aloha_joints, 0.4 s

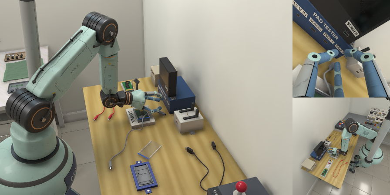R joints -53 51 124 35 -75 68, 406 384 74, 89 32 -32, 41 -87 28, 28, tips 0 -17 147, 14 8 146, -32 6 148. Torso joints 274. Base. Camera 386 -784 920, -3 82 -58, 100 2 -3
[-0.926, 0.887, 2.169, 0.610, -1.305, 1.179, 0.20, 0.000, -0.017, 0.147, 0.014, 0.008, 0.146, -0.032, 0.006, 0.148, 0.274, 0.000, 0.000, 0.000]

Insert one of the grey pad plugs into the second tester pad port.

[-0.927, 0.722, 2.182, 0.720, -0.933, 0.943, 0.12, 0.000, -0.016, 0.147, 0.014, 0.009, 0.147, -0.014, 0.008, 0.147, 0.275, 0.000, 0.000, 0.000]
